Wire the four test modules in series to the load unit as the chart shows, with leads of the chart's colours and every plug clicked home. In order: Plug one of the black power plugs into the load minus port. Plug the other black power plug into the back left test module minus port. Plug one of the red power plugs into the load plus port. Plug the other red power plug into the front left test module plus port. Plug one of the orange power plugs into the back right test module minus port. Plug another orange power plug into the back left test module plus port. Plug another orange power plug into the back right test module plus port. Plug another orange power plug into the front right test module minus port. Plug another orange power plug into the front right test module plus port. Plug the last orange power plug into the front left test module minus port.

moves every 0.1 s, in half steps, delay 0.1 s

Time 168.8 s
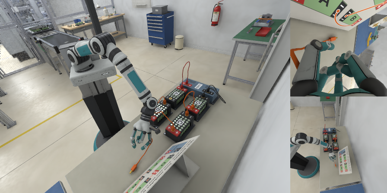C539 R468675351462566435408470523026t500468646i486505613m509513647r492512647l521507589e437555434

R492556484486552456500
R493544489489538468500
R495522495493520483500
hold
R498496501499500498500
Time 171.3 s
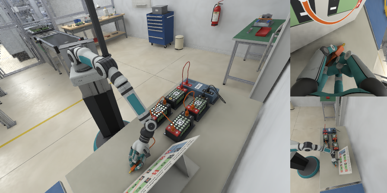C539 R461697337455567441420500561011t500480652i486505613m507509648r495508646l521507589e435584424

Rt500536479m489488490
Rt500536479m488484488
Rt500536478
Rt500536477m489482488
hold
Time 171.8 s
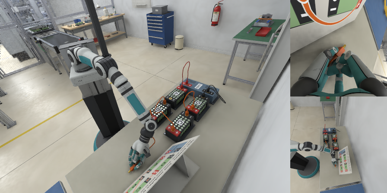C539 R461697337455567441420500561013t500485652i486505613m506513649r494512648l521507589e435584424

hold
R495472505503498503500
R497438511509494510500
R503400520514482521500
R507382533519472534500
R510372547522464546500
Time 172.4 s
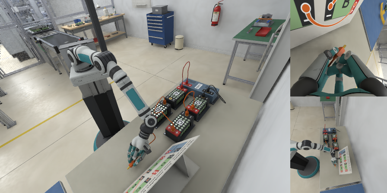C539 R461686339454567442417490555013t500486652i486505613m505514649r494513648l521507589e435573425

R513376559528460551500
R518386576533456553500
R520400592535452553500
R524416607537450554500
R527430617539448554500
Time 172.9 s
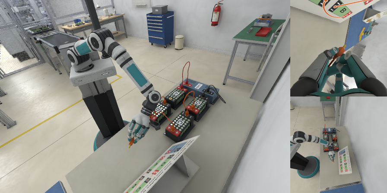C539 R466655356449560439418444512013t500486652i486505613m505514649r494513648l521507589e436547438

R528440623538446552500
R527444627536444552500
R529448627534440551500
R532450628532438552500
R536456629530436550500
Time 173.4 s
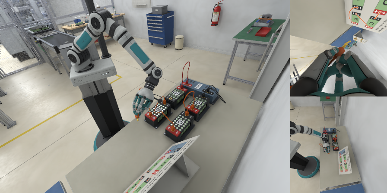C539 R474639388455558432462419455013t500486652i486505613m505514649r494513648l521507589e436530458

R540464628526432551500
R548474626521426550500
R553484623519424549500
R556492618514422546500
R559498613510422545500
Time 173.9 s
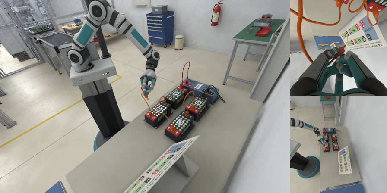C539 R487631422476557422537431438013t500486652i486505613m505514649r494513648l521507589e432520478

R561506606505420544500
R565514599502418541500
R568528588502418541500
R575540573500418539500
R582560551500418539500
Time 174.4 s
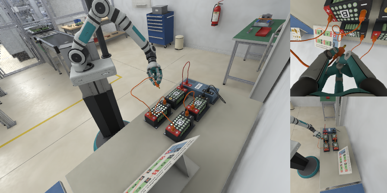C539 R506634449514559420591461487013t500486652i486505613m505514649r494513648l521507589e431520492

R580578529499418542500
R569590509498420540500
R552594501499426537500
R528584497500440533500
R510566497500454525500
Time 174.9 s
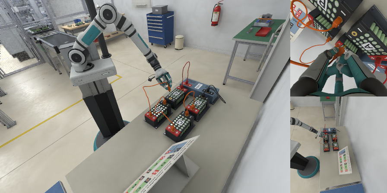C539 R526656458542569440584497555013t500486652i486505613m505514649r494513648l521507589e440529490

R499536496502474514500
hold
hold
hold
hold
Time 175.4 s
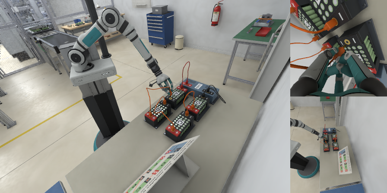C539 R528665458545574450570506572013t500486652i486505613m505514649r494513648l521507589e443533487

R500508500495500503500
R500518500491500506500
R500518500
R500510500498500501500
R496508499
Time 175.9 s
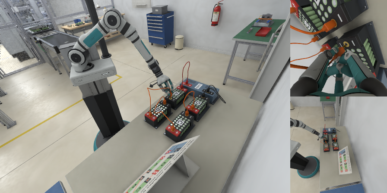C539 R528668458543574447569511571013t500486652i486505613m505514649r494513648l521507589e445536488

R496510501
R498514501
R498518501
R498524501
R498528499
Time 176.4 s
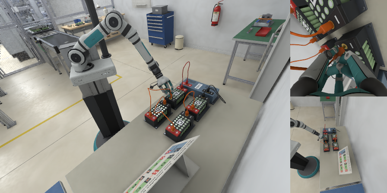C539 R528671458543573447570511571013t500486652i486505613m505514649r493513648l521507589e447539488

R496526499
R496530499
R498526499
R498518501
R502510501
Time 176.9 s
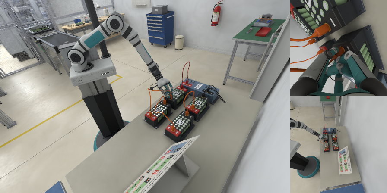C539 R528674458543573446570511571013t500486652i486505613m503514648r491512648l521507589e448542489

R503502503
R503502503
R503502503
hold
hold
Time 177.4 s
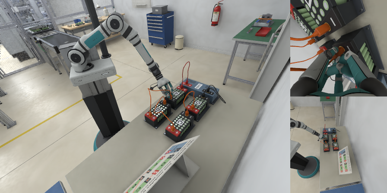C539 R528674458542573446570511571013t500486652i486505613m503514649r492512648l521507589e448541489

Rt500481504m514503501r500499498
Rt500481502m518500500r499499497
Rt500480502m520499500r497501498
Rt500479500m505500498r498501499
Rt500480499m495502498r500501501
Rt500490498m486504498
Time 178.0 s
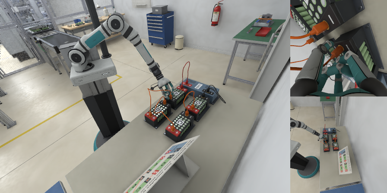C539 R529674458543573447569511571034t500462654i486505613m518511647r490512645l521507589e448541489

Rt500501498m489502499
Rt500509497m496500500
Rt500511496m502498501r501499500
Rt500510496
Rt500507497
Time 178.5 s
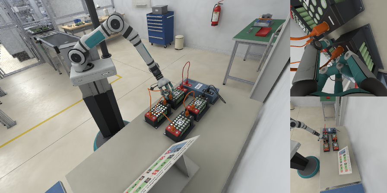C539 R529674458543574447569511571031t500460650i486505613m508514646r491512646l521507589e448541489

Rt500504498
R495494503
R484476525
R469452547501500502500
R456420561
